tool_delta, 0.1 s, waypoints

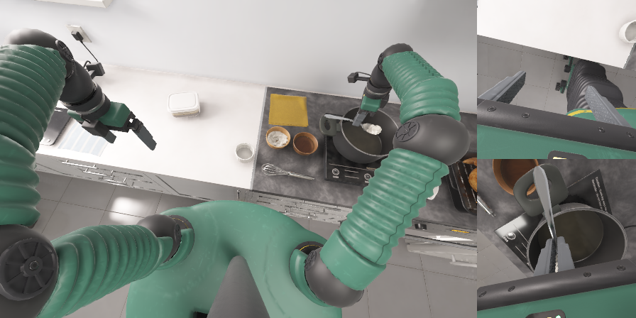R 461 612 427, 16 98 -8, 43 0 90, 7. L -298 460 255, 0 100 0, 98 0 -18, 110. Base. Camera 1741, 0 92 40, 100 0 0

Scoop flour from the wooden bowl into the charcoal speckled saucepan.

R497499492491516501493 L500499500500500500500 B500500500
